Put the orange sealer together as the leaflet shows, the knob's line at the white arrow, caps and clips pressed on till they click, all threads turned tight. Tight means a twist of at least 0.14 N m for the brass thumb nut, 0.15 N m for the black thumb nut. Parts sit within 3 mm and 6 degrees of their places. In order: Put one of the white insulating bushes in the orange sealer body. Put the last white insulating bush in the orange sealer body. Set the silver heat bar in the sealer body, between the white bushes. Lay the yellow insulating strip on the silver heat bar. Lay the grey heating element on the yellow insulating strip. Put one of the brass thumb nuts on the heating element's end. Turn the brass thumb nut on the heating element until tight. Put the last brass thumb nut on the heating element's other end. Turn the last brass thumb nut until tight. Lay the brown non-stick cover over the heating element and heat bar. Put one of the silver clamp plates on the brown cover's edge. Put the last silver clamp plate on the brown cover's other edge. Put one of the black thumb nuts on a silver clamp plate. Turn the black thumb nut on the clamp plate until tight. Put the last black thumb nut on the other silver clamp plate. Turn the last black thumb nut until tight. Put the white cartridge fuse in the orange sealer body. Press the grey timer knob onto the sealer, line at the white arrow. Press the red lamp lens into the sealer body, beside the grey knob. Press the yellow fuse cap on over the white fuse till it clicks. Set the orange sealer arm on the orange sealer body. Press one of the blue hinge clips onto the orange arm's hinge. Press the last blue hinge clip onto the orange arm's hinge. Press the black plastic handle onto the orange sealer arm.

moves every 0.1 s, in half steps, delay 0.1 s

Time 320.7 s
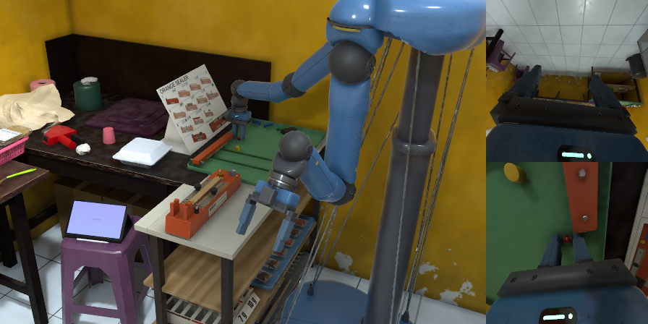C526 R499730769500600500410500543026e551648713 L511670491465583456578500438094e569674563

R500500500498498499474
hold
hold
hold
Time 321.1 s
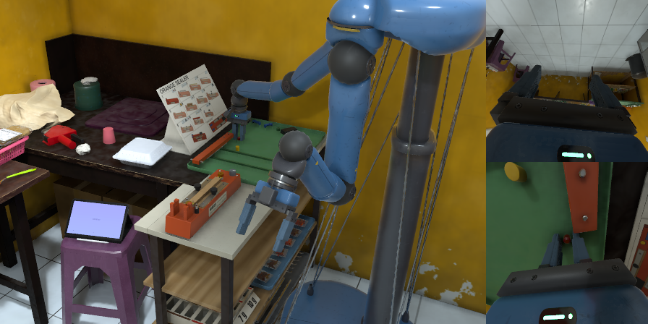C526 R499730769500600499409501542016e551647714 L511670491465583456578500438094e569674563

hold
hold
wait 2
R500476500
R499450497
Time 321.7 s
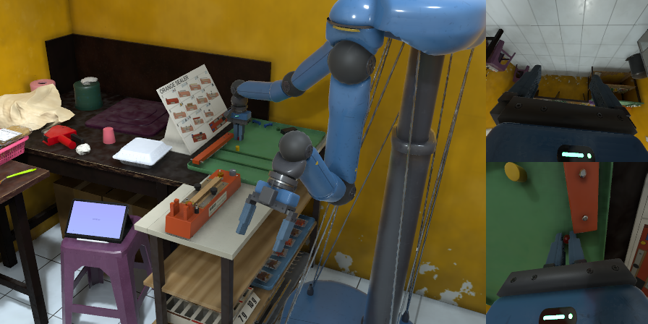C526 R499729769501600499409501542013e551647714 L511670491465583456578500438094e569674563

R494426492
R487410483500500500500
R474406469
R463412452
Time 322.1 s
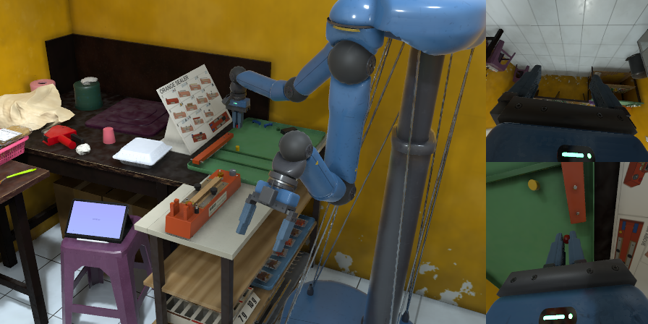C526 R497712766500600500409500542013e553651710 L511670491465582456578500438094e569674563

R453428437
R448444425
R448458414
R450468408
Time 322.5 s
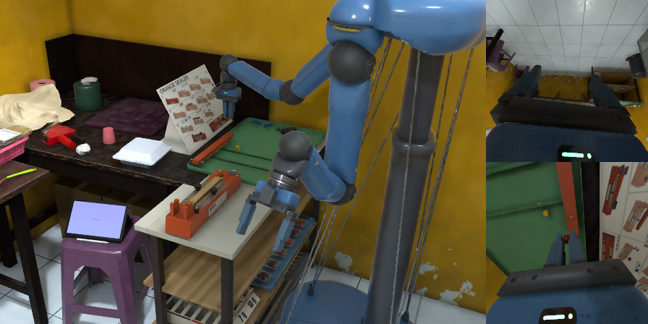C526 R486697752500600500409500542013e549652704 L511670491465583456578500438094e569674563

R457478404
R463486400
R468494395
R472498397
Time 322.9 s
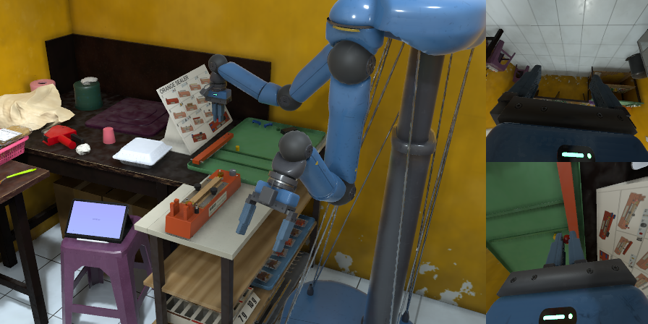C526 R477693730500600500409500542013e545654695 L511670491465583456578500438094e569674563

R481502395
R488506393
R495510391
R501512393
